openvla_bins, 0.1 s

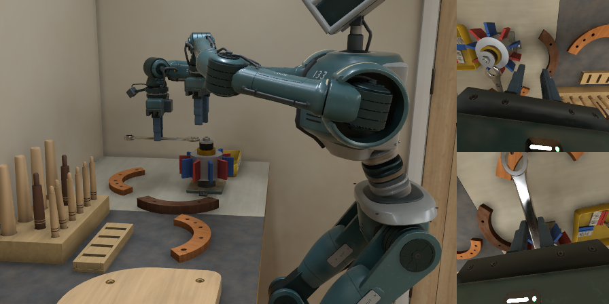R -215 -49 1633, 0 97 25, 8 -25 97, 19. L -75 -92 1494, -1 97 25, -35 23 -91, 30. Base. Camera 1271, 1 -97 -25

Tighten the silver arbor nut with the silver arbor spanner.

132 128 129 128 128 128 0 128 128 128 128 128 128 70 128 128 128
